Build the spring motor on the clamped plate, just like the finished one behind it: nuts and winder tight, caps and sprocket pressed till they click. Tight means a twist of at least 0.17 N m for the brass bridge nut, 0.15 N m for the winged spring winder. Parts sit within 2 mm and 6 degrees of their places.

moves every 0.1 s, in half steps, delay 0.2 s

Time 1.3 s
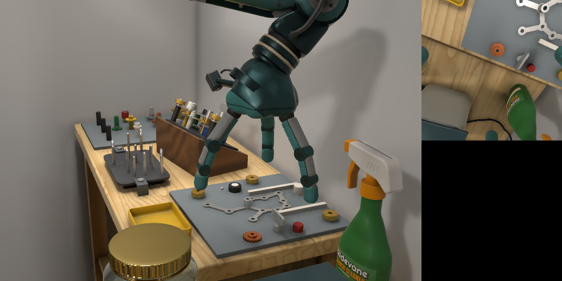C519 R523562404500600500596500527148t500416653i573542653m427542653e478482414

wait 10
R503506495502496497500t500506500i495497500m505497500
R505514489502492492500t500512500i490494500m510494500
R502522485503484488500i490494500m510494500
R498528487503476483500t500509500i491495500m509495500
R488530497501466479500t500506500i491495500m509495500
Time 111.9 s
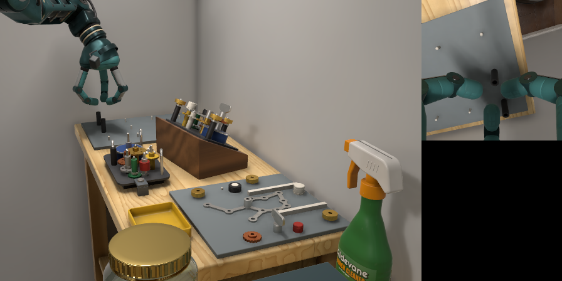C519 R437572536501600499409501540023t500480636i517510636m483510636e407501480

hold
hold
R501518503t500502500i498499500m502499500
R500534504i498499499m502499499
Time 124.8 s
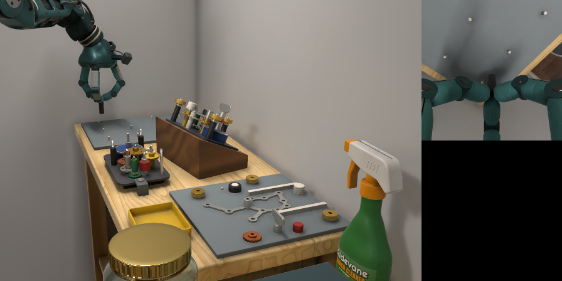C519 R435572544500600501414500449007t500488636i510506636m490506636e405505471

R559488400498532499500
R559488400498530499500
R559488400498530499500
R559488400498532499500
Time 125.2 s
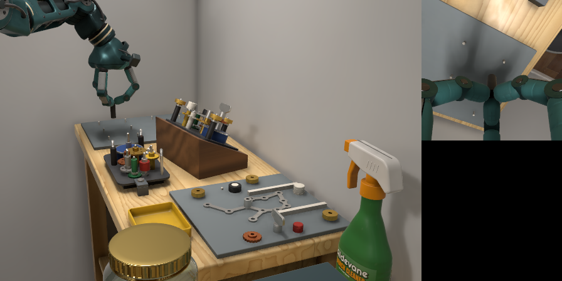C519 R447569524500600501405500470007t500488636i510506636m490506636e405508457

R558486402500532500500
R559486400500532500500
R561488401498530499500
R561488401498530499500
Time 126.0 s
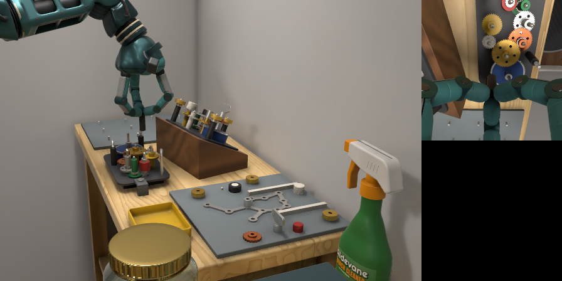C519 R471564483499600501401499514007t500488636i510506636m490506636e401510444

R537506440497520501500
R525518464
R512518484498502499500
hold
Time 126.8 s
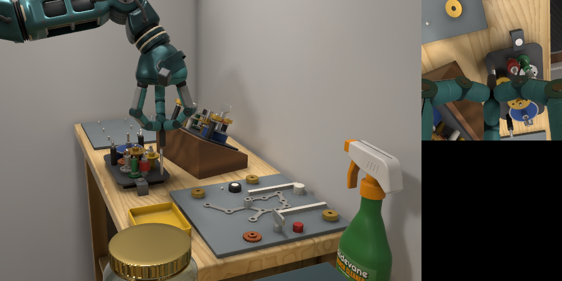C519 R482565463500600500406500534007t500488636i510506636m490506636e405510445

R497504501
R496508500
R496510500
R498510499
R500510500
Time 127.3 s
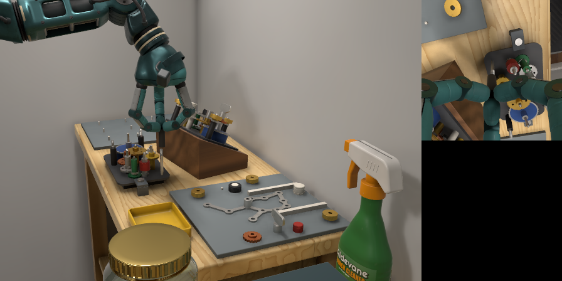C519 R482566464500600500406500534007t500488636i510506636m490506636e404510444

R500512500
R500512500
R500512500
R500510500
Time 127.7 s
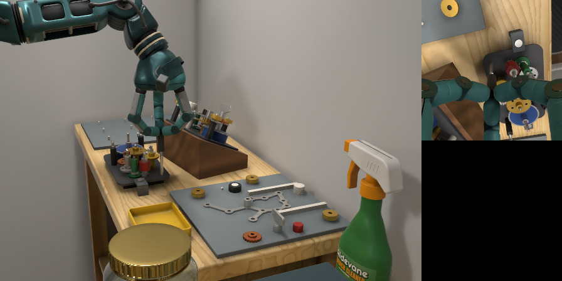C519 R482568463500600500406500534007t500488636i510506636m490506636e404510444

R500510500
R500510500
R500512500
R500512500
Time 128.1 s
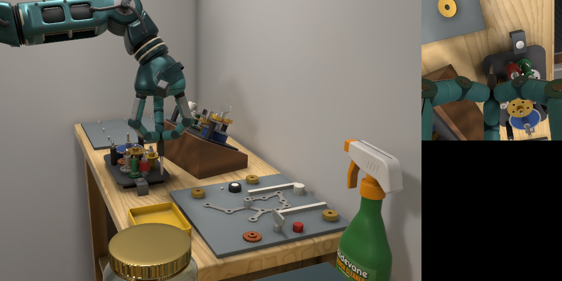C519 R482570464500600500406500534007t500488636i510506636m490506636e404510444

R500510500
R500510500
R500512500
R500512500
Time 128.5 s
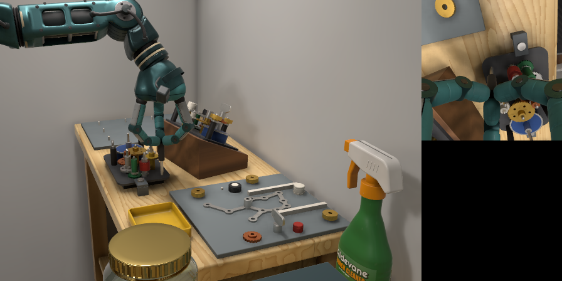C519 R482573463500600500406500534007t500488636i510506636m490506636e404510444

R500510500
R500510500
R500512500
R500512500
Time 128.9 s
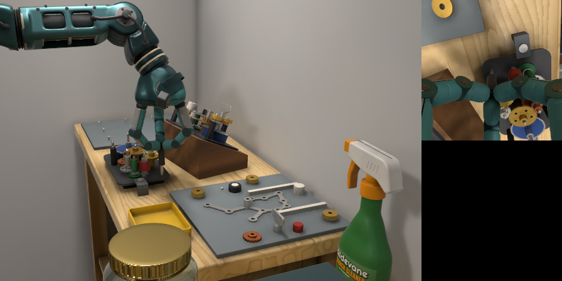C519 R482575463500600500406500534007t500488636i510506636m490506636e404510445

R500512500i492494494m508495494
R500510500i492494494m508495494
R500510500i492494494m508494494
R500510500i492494494m508494494
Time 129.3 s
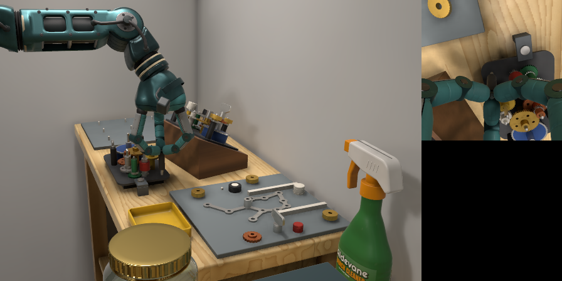C519 R482578463500600500406500534007t500488636i510506636m490506636e405510445

R500510500i493494494m508494494
R500506500i493494494m507494494
Ri493494494m507494494
Ri493494494m507494494
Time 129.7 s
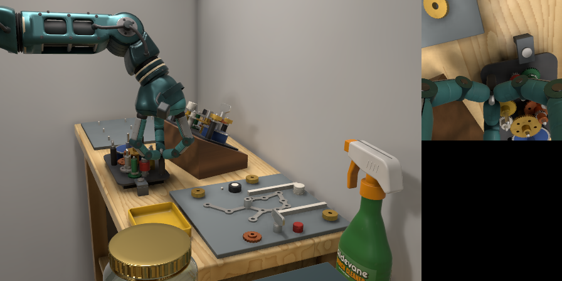C519 R482580463500600500406500534007t500488636i510506636m490506636e405510445

Ri493494494m507494494
Rt500504497i494495495m506496495
Rt500502499i498498498m502498498
Rt500499500i501500500m499500500
Rt500498500i501501500m499501500
Rt500497500i502501500m498501500
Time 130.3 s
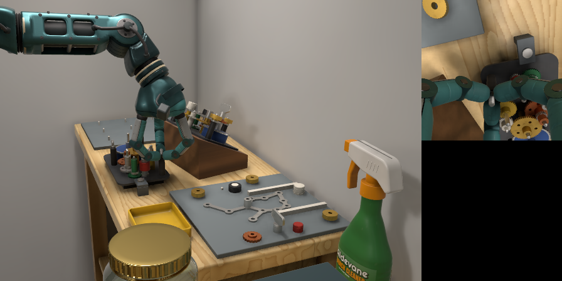C519 R482580463500600500406500534007t500488636i510506636m490506636e405510445

Rt500496500i504502500m496502500
hold
hold
R499498502
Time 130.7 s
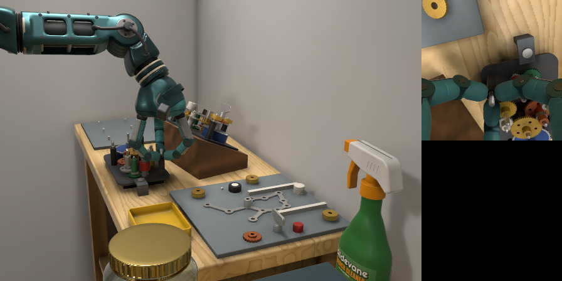C519 R482580463500600500406500534011t500486636i512507636m488507636e405510445

R493478503
R486458508498498499500t500497500i502501500m498501500
R473460514498488499500t500496500i503502500m497502500
R459474521500478500500
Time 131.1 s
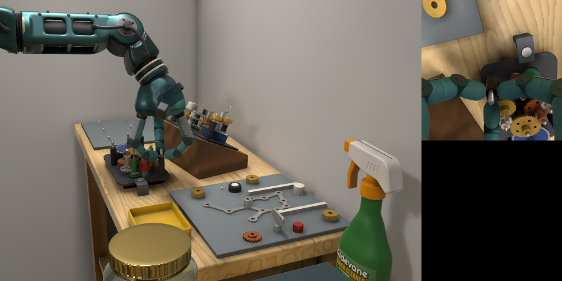C519 R481579464500600500406500534016t500484636i514508636m486508636e404510445

R441486532502470501500
R426490544502464501500
R418492546500462500500
R415492546500462500500
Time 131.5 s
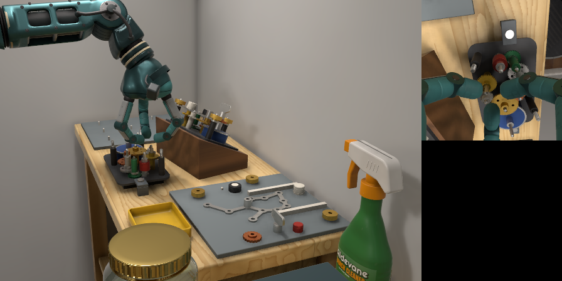C519 R473572468500600500402500521022t500480636i517510636m483510636e397510441

R416492545502462501500
R418492546502462501500
R418492546501462503500
R417492547501462503500
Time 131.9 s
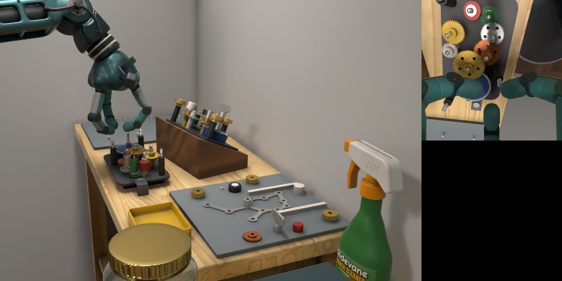C519 R456570478501600500400501494023t500480636i517510636m483510636e389509433

R417492547502462501500
R415494546502462501500
R417492547502462501500
R417492547501462503500
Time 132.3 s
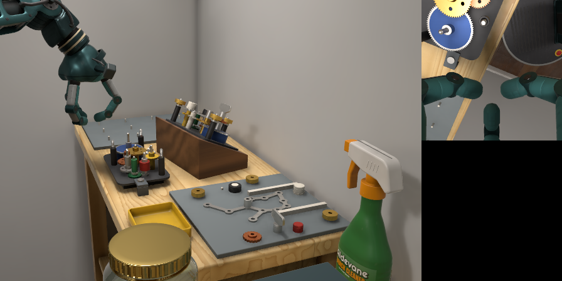C519 R439569487501600500406501467023t500480636i517510636m483510636e389507425

R417492547499462502500
R416492549499462502500
R417492547501462503500
R421494545501464503500
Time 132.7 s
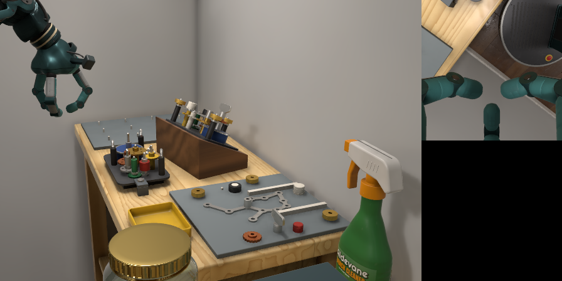C519 R422567497501600500418501443023t500480636i517510636m483510636e395507422

R442504533501474503500
R468510518502486501500
R487510506
hold
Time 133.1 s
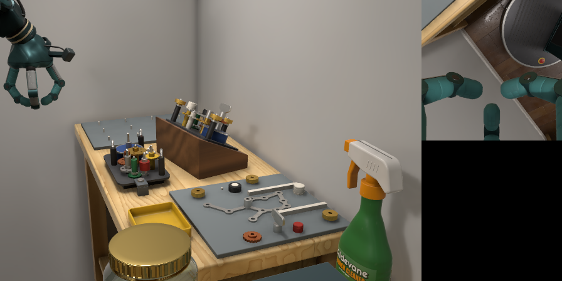C519 R406566506501600500434500425023t500480636i517510636m483510636e400508427

R500500500499500502500
R502500501
hold
hold
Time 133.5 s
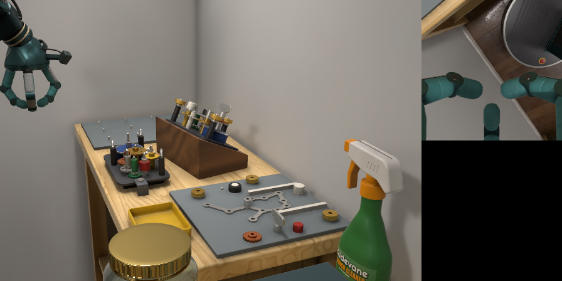C519 R405567506500600500436500423023t500480636i517510636m483510636e400508427

B500500495
B500500487
B500500476
B500500467
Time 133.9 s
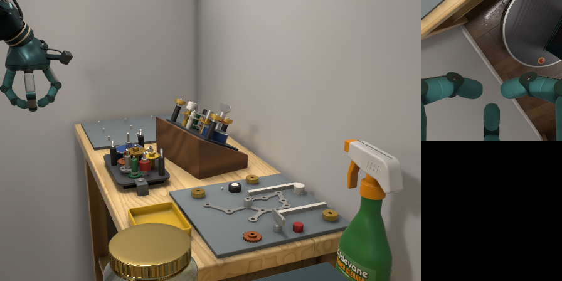C519 R405567507500600500436500423023t500480636i517510636m483510636e400509427

B500500457
R501500498 B500500449
B500500441
B500500435
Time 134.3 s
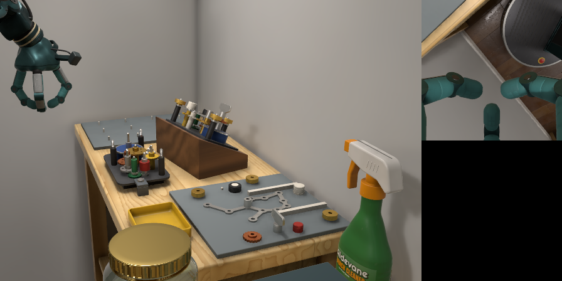C519 R412567505500600500429500429023t500480636i517510636m483510636e401509426

B500500429
B500500424
B500500419
R503500499 B500500416
